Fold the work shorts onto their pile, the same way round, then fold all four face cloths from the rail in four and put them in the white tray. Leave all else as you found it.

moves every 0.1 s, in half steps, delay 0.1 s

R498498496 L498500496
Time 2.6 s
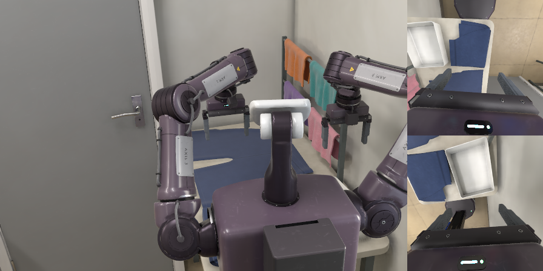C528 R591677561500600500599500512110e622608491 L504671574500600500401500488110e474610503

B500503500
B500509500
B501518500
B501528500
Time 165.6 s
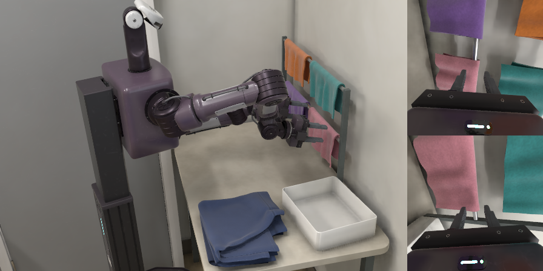C528 R595707636595525516525403504042e535630569 L587708686595526516525403504041e448718684

hold
hold
R501500502 L503500501
R506502503e499502503 L508502503
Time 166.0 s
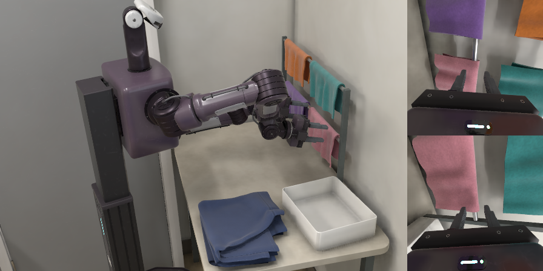C528 R595707636595525516525403504042e535630569 L587707686595526516525403504041e448718684

R512502505e501506502 L512504505
R515504503e501506502 L514504504
R518502504e501502506 L517504502
R518504504e501504506 L518502504
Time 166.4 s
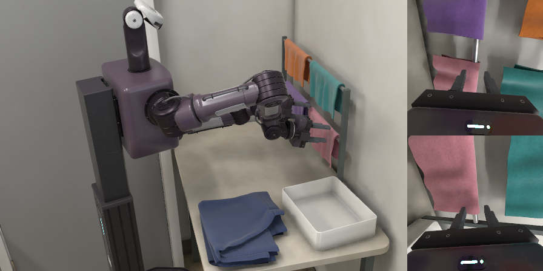C528 R599708636595526516525403504042e535631569 L591709687595526516525403504041e451716684

R518504504e502506508 L518504504
R517504502e501506506 L518506504
R516504505e500506504 L515502503
R514504504e504510507 L514502504
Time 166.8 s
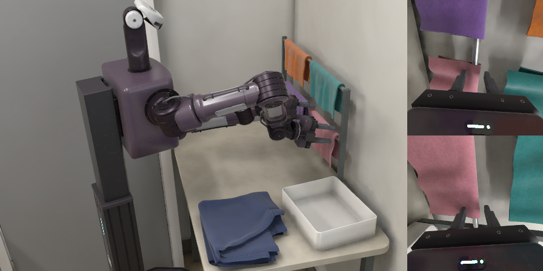C528 R604710637595525516525403504042e536632569 L596710687595526516525403504041e455714684

R511502503e502508504 L514502504
R508502503e503510501 L510502502
R505500502 L503500501
hold
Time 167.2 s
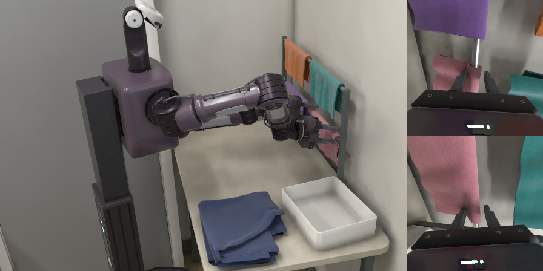C528 R607711638595525516525403504042e536633569 L599711688595526516525403504041e457713683

hold
hold
hold
hold
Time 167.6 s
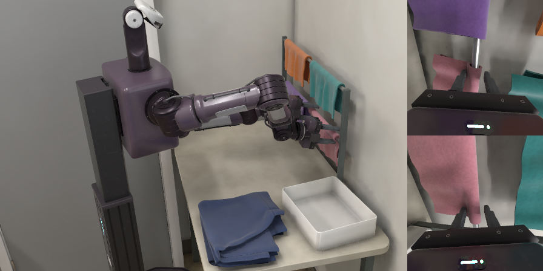C528 R607711638595525516525403504042e536633569 L599711688595526516525403504041e457713683

R496496502500500500497 L496498502500500500497
hold
R496498500
hold
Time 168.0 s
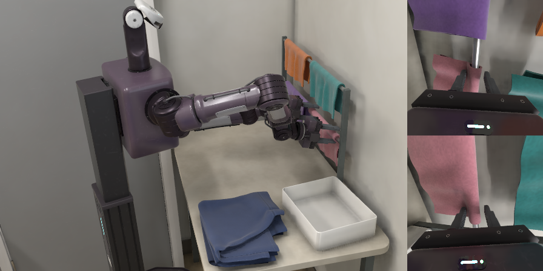C528 R607711638595526516525403504042e536633569 L599711688595526516525403504040e457713683

R497498499500500500497 L498498501500500500497
hold
R498498501500500500497 L497496499500500500497
hold
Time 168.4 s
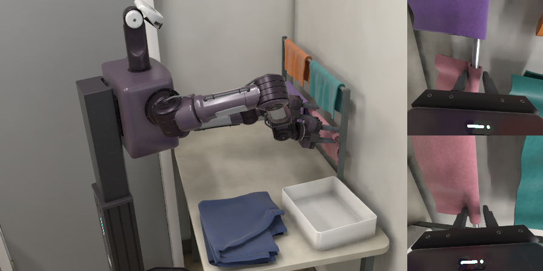C528 R607711638595526516525403504034e536633568 L599711688595526516526403504032e457712683

R496498502500500500497 L496498500500500500497
L496498502
R496496500500500500497 L496498502499500498497
hold
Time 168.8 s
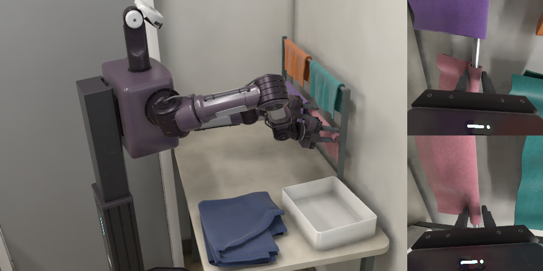C528 R607711638595526516526403504028e536633568 L599711688595526516526403504027e457713683

R498496501499500498497 L496496502500500500497
hold
R498496501500500500497 L498496501500500500497
hold
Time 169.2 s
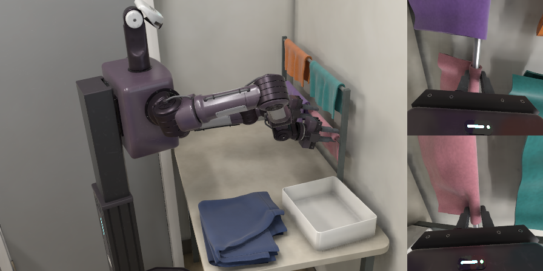C528 R607711638595526516526403505023e536633568 L599711688595526516526404504022e457713683

R498494501500500500497 L496494502499500498497
hold
R498494501501500497497
hold
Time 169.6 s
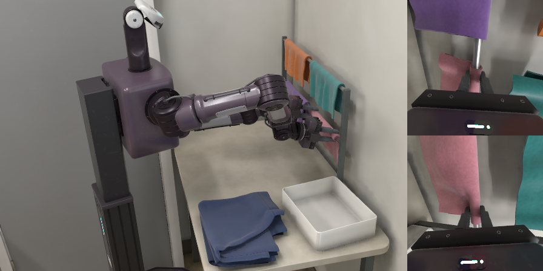C528 R607711638595527516526404505021e536633568 L599711688595526516526404505021e457713683

hold
R496494500 L496494500
R493494499e502510495 L493494499
R491492500e502512490 L488492499
